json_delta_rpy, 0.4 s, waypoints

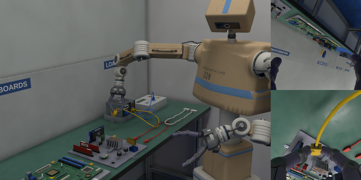R 425 -484 134, 28 26 -92, -88 46 -13, 14, tips 0 -15 145, 0 15 146. L 441 215 188, 83 -43 -35, 27 87 -42, 126, tips 0 75 146, 0 -74 147. Base. Camera 1032 1082 689, -41 -88 -25, -90 43 -2

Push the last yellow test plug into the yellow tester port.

{"right": {"position": {"x": -27.5, "y": 6.5, "z": 39.4}, "rotation": {"roll": -9.7, "pitch": 9.0, "yaw": 29.8}, "grip": 0.00, "thumb": {"thumb_x": 0.0, "thumb_y": 28.5, "thumb_z": -15.8}, "index": {"index_x": 0.0, "index_y": -42.0, "index_z": -27.9}}, "left": {"position": {"x": 0.0, "y": 0.1, "z": 0.0}, "rotation": {"roll": -0.1, "pitch": 0.0, "yaw": 0.0}}, "base": {"forward": -0.1, "left": 0.0, "turn_left": 0.0}}
